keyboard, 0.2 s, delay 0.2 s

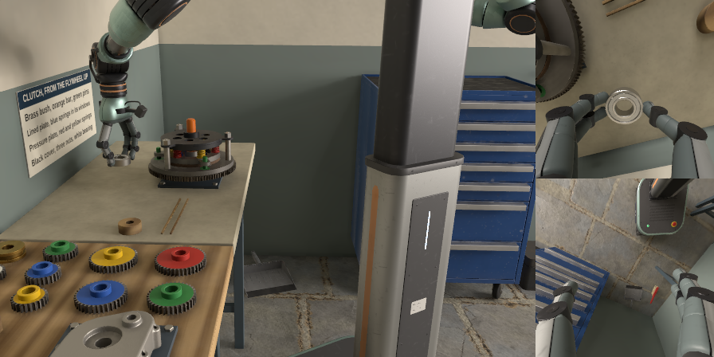R 419 227 1573, 0 100 0, -88 0 -48, 126, tips 0 -75 146, 12 74 147, -12 74 147. L -356 348 1175, 0 100 2, -40 1 -92, 45, tips 0 32 145, 12 -30 147, -12 -31 147. Base. Camera 455, 0 32 95, 100 -1 0

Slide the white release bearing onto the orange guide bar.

L> d31 r25 w41 e7 x16 thumb 0 -2 0 index 0 2 0 middle 0 1 0
